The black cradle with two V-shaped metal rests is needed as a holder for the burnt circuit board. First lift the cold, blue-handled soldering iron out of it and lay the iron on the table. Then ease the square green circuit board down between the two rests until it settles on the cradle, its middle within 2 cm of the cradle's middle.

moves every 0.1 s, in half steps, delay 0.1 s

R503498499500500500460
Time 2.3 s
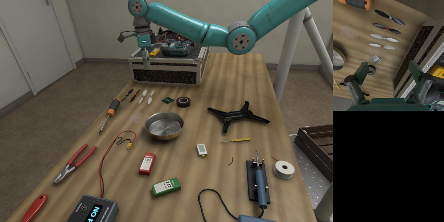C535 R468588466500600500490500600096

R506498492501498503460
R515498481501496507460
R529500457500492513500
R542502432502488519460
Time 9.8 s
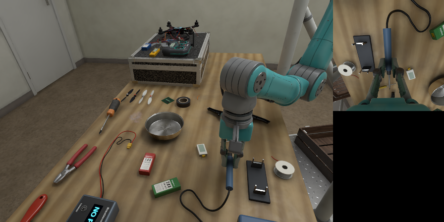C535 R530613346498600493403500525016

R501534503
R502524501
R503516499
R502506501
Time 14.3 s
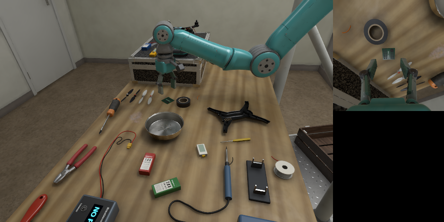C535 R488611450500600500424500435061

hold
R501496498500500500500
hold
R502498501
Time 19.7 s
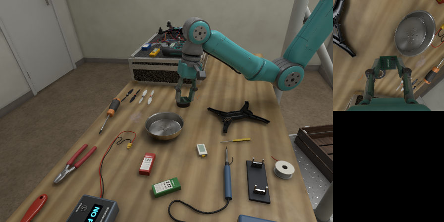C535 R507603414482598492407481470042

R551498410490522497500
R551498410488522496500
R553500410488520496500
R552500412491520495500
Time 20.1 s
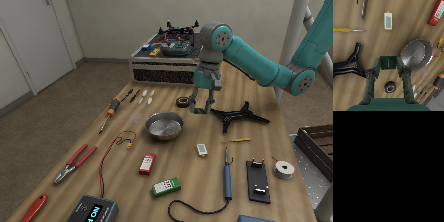C535 R518603393482598488403480488042

R552498412492520494500
R553498410492518494500
R552498412494518495500
R552498412496518495500
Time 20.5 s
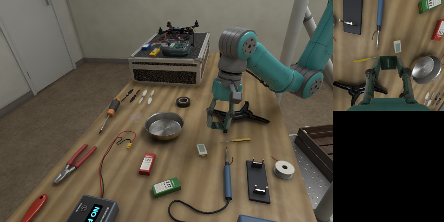C535 R529603373483598485401484504042

R552498412496518495500
R552500412497516494500
R552502412499514493500
R550508418501514494500
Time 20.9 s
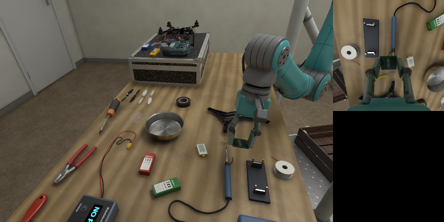C535 R541603353485598486402488517042

R544514428504512493500
R529520452504508493500
R515518476503504495500
R506510492
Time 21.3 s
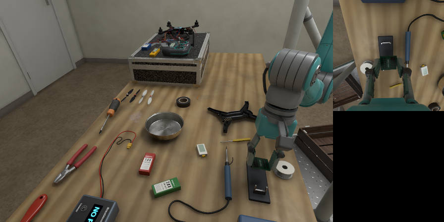C535 R549607340489599490403492525042

R502502501501500498500
R501498503
hold
hold
hold
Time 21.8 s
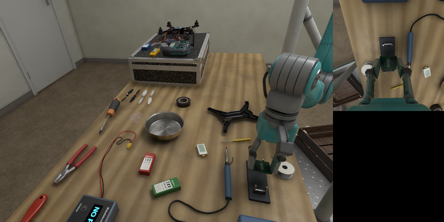C535 R549608339490599490403493525042

hold
R502496505
hold
R501498503
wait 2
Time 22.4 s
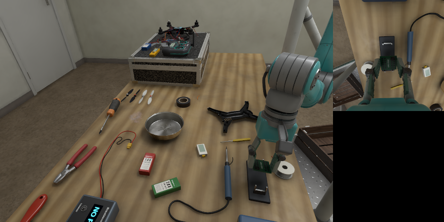C535 R549608340491599490403493525042

R500508500501500498500
R499522497505500496500
R499534497508500493500
R500538500509500491500
R501532503509500491500
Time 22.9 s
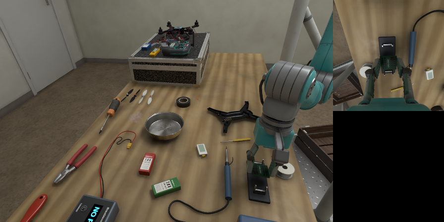C535 R548613339494600494403496525042

R502522501505500494500
R502516501504500497500
R502514501504500497500
R502506501
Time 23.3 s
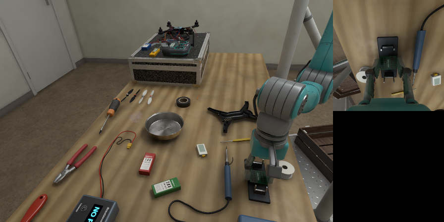C535 R548620339499600499403499525042

hold
hold
R502498501500500500521
hold
hold
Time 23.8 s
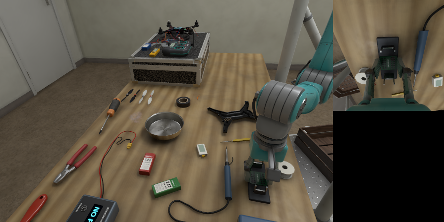C535 R548621339500600500403500525042

hold
hold
hold
R501492503499500502500
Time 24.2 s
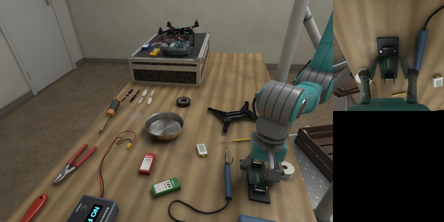C535 R549621339500600500403500525063

R499482502496500503500
R500462500492500507500
R501438498486500513500
R501426498483500516500
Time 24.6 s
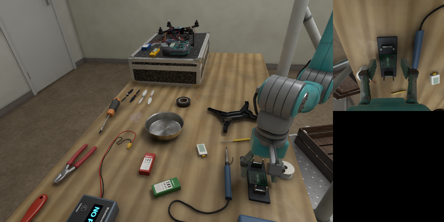C535 R548617339497600497403498525063

R500422500483500516500
R500434500486500513500
R500456500491500509500
R502476501495500504500
